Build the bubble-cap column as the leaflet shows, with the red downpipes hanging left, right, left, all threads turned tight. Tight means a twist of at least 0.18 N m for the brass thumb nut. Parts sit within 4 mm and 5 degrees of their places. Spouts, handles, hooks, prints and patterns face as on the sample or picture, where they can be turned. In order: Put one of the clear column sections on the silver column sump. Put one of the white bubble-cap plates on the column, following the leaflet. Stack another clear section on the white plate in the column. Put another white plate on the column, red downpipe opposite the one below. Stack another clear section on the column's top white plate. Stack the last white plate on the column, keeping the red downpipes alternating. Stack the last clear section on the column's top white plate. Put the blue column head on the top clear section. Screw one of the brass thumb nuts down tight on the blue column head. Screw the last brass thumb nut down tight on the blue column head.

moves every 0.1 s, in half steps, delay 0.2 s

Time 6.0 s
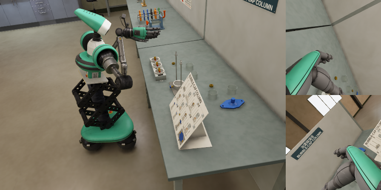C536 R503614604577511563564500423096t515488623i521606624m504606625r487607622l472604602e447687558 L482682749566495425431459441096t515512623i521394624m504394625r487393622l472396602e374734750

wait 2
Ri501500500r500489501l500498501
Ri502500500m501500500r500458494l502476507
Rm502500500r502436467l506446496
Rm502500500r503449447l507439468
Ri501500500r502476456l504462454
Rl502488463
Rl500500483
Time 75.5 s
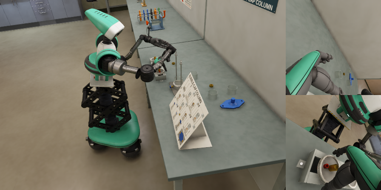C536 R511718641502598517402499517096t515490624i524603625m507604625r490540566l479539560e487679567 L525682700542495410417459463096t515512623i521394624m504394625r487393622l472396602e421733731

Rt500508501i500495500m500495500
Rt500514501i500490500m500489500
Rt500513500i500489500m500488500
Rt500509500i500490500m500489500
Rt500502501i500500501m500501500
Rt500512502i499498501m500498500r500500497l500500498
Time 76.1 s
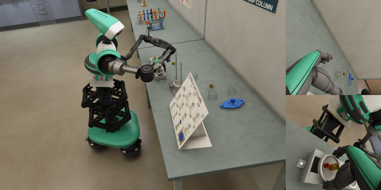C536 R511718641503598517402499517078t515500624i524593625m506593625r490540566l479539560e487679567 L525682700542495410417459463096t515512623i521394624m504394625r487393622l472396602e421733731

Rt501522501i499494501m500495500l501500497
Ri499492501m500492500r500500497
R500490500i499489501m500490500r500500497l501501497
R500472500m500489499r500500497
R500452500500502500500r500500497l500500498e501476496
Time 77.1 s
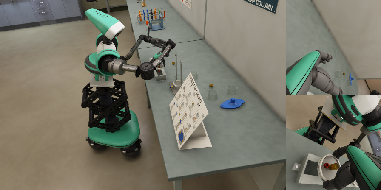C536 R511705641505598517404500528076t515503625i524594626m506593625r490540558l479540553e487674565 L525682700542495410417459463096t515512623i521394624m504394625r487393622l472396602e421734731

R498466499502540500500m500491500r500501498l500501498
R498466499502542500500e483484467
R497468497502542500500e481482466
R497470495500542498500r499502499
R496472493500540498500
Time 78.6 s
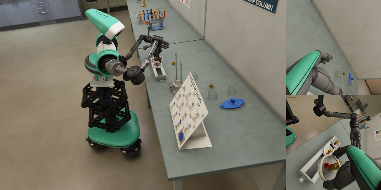C536 R510685630522598503480502598076t515503625i524594626m506594626r490543556l478542551e468665539 L525682700542495409417459463096t515512623i521394624m504394625r487393622l472396602e421734731

R498496443500540498500
R499500440500542500500
R499502440498542500500
R501504440498540500500
R502504442498540499500
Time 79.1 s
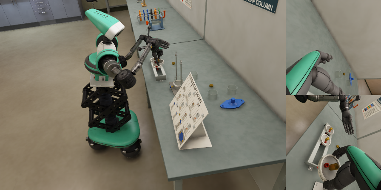C536 R510685615522597494516502599076t515503625i524594626m506594626r490543556l478542551e454665530 L525682700542495409417459463096t515512623i521394624m504394625r487393622l472396602e421734731

R505506445500540500500
R506506449500542500500
R507506455500542500500
R507506463498542500500
R509504469498540500500
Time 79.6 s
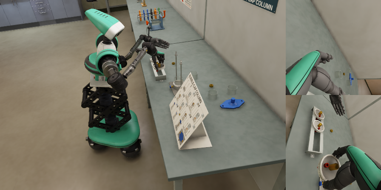C536 R511687601519597487550502587076t515503625i524594626m506594626r490543556l478542551e442666525 L525682700542495409417459463096t515512623i521394624m504394625r487393622l472396602e421734731

R510504475500540500500
R514504480500540500500
R516504483500542500500
R521504486500542500500
R524504488502542500500
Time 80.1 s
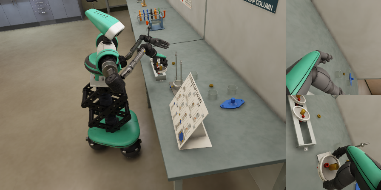C536 R514688594512598481577503564076t515503625i524594626m506594626r490543556l478542551e441666524 L525682700542496410417459463096t515512623i521394624m504394625r487393622l472396602e421734731

R529504491502540500500
R533506492502540500500
R540506494500542500500
R544506495502542500500
R550506496501540498500e550494525
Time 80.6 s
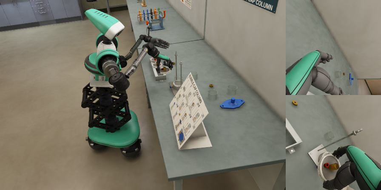C536 R521690592505598480595502532076t515503625i524594626m506594626r490543556l478542551e449666527 L525682700542496410417459463096t515512623i521394624m504394625r487393622l472396602e421734731

R557508496501540498500
R564508498501540498500
R572512498503540497500
R569510497503534497500
R555506498501526498500
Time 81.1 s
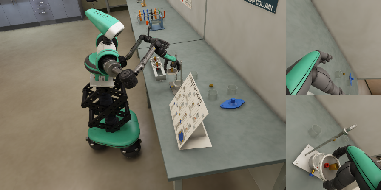C536 R536693591499598482600501497076t515503625i524594626m506594626r490543556l478542551e462666535 L525682700542496410417459463096t515512623i521394624m504394625r487393622l472396602e421734731

R535504499500516498500
hold
hold
hold
hold
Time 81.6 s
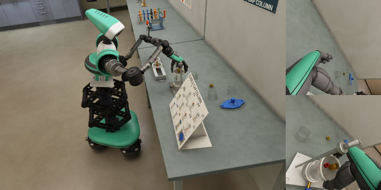C536 R544694590497598483599500484076t515503625i524594626m506594626r490543556l478542551e468666539 L525682700542495410417459463096t515512623i521394624m504394625r487393622l472396602e421734731

R498512500504500499500
R498528499506502499500
R497542497506502499500
R498544499
R498538500
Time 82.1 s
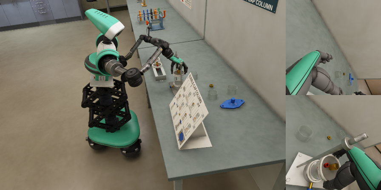C536 R544699590498599485599499483076t515503625i524594626m506594626r490543556l478542551e466668538 L525682700542495410417459463096t515512623i521394624m504394625r487393622l472396602e421734731

R500526500
R500518500
R498514500
hold
hold
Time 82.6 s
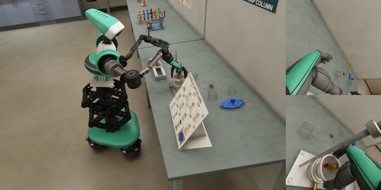C536 R544706590498599486599499483076t515503625i524594626m506594626r490543556l478542551e465670537 L525682700542495410417459463096t515512623i521394624m504394625r487393622l472396602e421734731

R500502500t501515500i500493500m500493499
Rt500505500i500498500m500498500
Rt500499500i500501500m500501500
Rt500499500i500501500m500501500
Rt500498500i500502500m500502500
Rt500498500i500502500m500502500
Rt500493500i500503501m500506500r500499501l500499501
Rt500492499i500505500m500507500r500499502
Rt500493499i500504499r500498506l500499504
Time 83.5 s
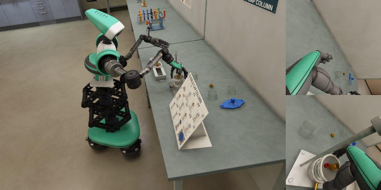C536 R544707590498599486599499483083t515499625i524597626m506597625r490543556l478542551e465670537 L525682700542495410417459463096t515512623i521394624m504394625r487393622l472396602e421734731

Ri500503499r500499504
Rl501499506
R500498500r500498503
Rr500498504l501499504
R500496500
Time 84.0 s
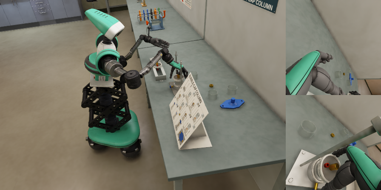C536 R544707590498599486599499483096t514491624i524600626m506603625r490541561l478540556e465670537 L525682700542495410417459463096t515512623i521394624m504394625r487393622l472396602e421734731

R500494498r500500502
R500484498r500501501
R500474500500502500500r500501501
R511464501r500501501e510484508
R527458499502504501500
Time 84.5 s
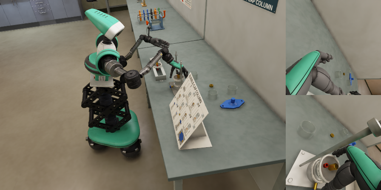C536 R544705590498599486599499483096t514491624i524600626m506603625r490539565l479539559e466670537 L525682700542495410417459463096t515512623i521394624m504394625r487393622l472396602e421734731

R551446499503508503500
R570438507503512505500
R577438520503512505500
R572452533505514503500
R560470551504516499500
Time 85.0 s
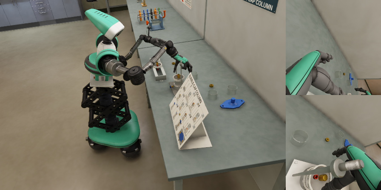C536 R555692591494599488597503477096t514491624i524601626m506603625r490540566l479539559e476665547 L525682700542496410417459463096t515512623i521394624m504394625r487393622l472396602e421734731

R548490566501518496500
R536514586498522490500e542492578
R528532596496526484500e539500581
R525552591493528481500e532512577
R525566576491526480500e527522574
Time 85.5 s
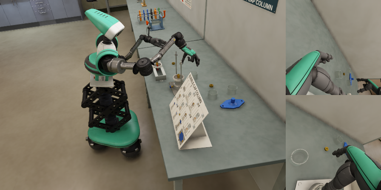C536 R568689607495599491592501461096t514491624i524601626m506603625r490540566l479539559e488662567 L525682700542496410417459463096t515512623i521394624m504394625r487393622l472396602e421734731

R532578554490520478500
R536576536489516480500
R532564519490510486500
R523542509494506491500
R513520501499502494500
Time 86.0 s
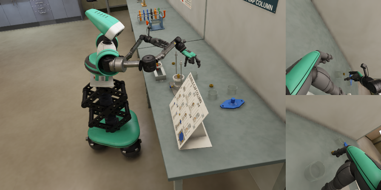C536 R577706622509598482582483446096t515491624i524601626m506603625r490540566l479539559e493669583 L525682700542496410417459463096t515512623i521394624m504394625r487393622l472396602e421734731

R504506499
hold
hold
hold
R498518500t500506501i500499500m500495500
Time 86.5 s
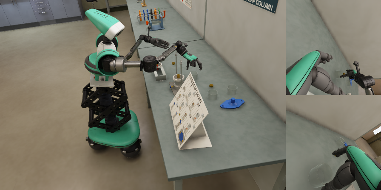C536 R579710622512597481581479445096t515491624i524601626m506603625r490540566l479539559e493671584 L525682700542495410417459463096t515512623i521394624m504394625r487393622l472396602e421734731

R496536499498500500500
R496552499m500495500
R498552500t500501500m500498500
R498546500i500504498e499514502
R498532500i500505498
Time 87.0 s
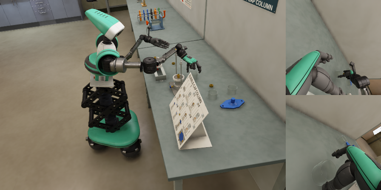C536 R578719622511597480581479445085t515497625i523595627m506598625r490540566l479539559e493675584 L525682700542496410417459463096t515512623i521394624m504394625r487393622l472396602e421734731

Rt500505501i500506499m500497500
Rt501500500i501507498m501500500
Rt500499500i501502499m500501500
R500500498i500498499
Rt500501500i499500500m500499500
